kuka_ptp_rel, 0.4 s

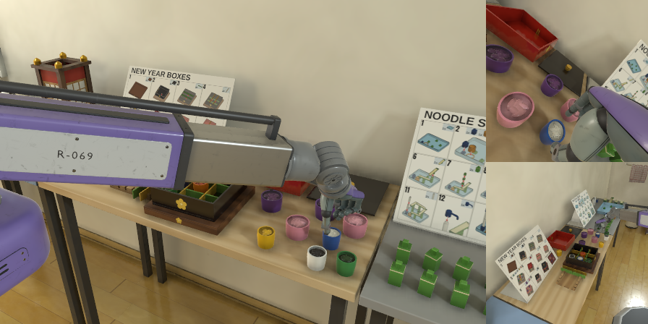R joints 42 76 157 28 -48 -49, 617 -415 70, -1 0 -100, 99 -12 -1, 28, tips 15 15 122, 15 80 123, 7 36 86, -8 31 78, -18 32 70. Torso joints 691. Base. Camera -168 -598 619, 79 42 -45, 47 -88 0

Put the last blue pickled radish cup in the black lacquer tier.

PTP_REL {A1 -0.09, A2 -1.26, A3 4.6, A4 0.50, A5 1.16, A6 -0.70}
GRIP(30.9)
SET_thumb({thumb_x 0.0, thumb_y -1.5, thumb_z 0.0})
SET_index({index_x 0.1, index_y 1.4, index_z 0.0})
